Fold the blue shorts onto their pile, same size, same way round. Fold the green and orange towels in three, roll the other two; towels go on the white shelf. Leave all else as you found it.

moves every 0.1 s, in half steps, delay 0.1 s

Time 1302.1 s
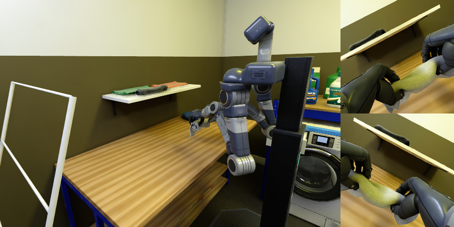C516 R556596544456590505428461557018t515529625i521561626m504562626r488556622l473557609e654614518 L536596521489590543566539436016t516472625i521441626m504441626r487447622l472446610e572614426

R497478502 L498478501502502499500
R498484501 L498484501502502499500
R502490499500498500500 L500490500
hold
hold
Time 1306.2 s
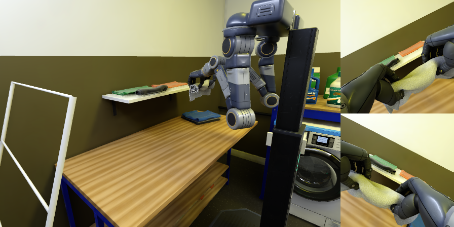C516 R555539544455589504427461556018t516529625i521561626m504562626r488556622l473557609e649562520 L535539521490589544566539436016t516472625i521441626m504441626r487447622l472446610e571562431

B505487500
L503498500 B510473500
B515461500
B519452500
R505502514498500501500 B521447500
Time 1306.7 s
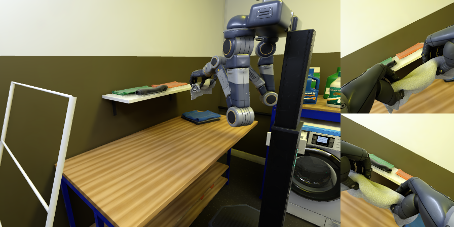C516 R561539560455589504427461556018t516529625i521561626m504562626r488556622l473557609e655562535 L541539537490589545566540436016t516472625i521441626m504441626r487447622l472446610e576562447

B521446500
B519450500
B516458500
B512469500
B508481500
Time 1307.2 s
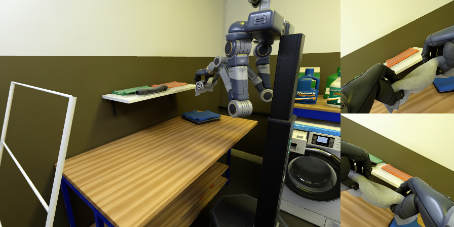C516 R571539587455589504427461557018t516529625i521561626m504562626r488556622l473557609e664562561 L551539564490589544566539436016t516472625i521441626m504441626r487447622l472446610e586562472

hold
hold
R498498491
hold
hold
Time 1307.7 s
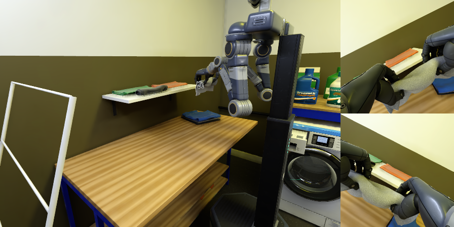C516 R570539587455589504427461556018t516529625i521561626m504562626r488556622l473557609e665562563 L551539563490589545566539436016t516472625i521441626m504441626r487447622l472446610e586562474

hold
hold
hold
hold
R497498500 L497498500
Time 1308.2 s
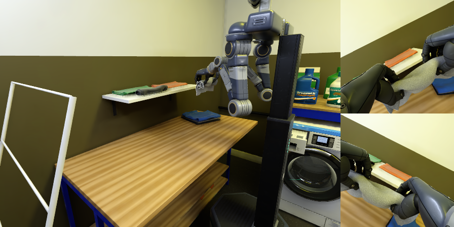C516 R571539588455589504427461556018t516529625i521561626m504562626r488556622l473557609e665562563 L551539565490589544566539436016t516472625i521441626m504441626r487447622l472446610e586562474

R494498505 L494498505
R490500513501500502500 L488500511501500502500
R487500517 L486500515
R486500518501502502500 L485498516501500502500
R483498517502502503500 L482498516504498502500
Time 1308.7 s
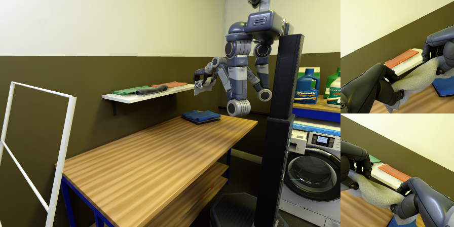C516 R567539592454589505428460556018t516529625i521561626m504562626r488556622l473557609e661563564 L547539568489589545565540436016t516472625i521441626m504441626r487447622l472446610e585563479

R482498516 L479500515
R483498517502500503500 L482498516
R483500517 L482498516501500502500
R483498517 L480500517502500503500
R483498517501500502500 L480500517
